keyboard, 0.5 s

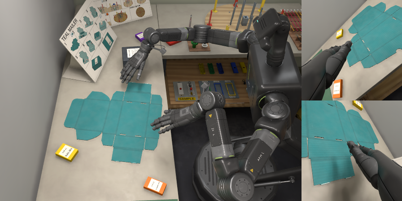R -38 1108 1153, 0 100 0, -72 0 -69, 31, tips 64 99 76, 26 140 102, 4 149 107, -17 141 102, -38 119 90. L 136 989 725, 0 100 0, 100 0 -9, 28, tips 55 -104 74, 27 -140 102, 5 -154 102, -17 -145 97, -39 -120 88. Base. Camera 1922, 2 75 66, 100 -2 0

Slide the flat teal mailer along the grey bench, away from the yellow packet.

R> f29 w2 x1 thumb -2 1 0 index 0 2 -3 middle 0 2 -2 ring 0 1 -1 little -1 1 -2 L> a38 f21 s16 e10
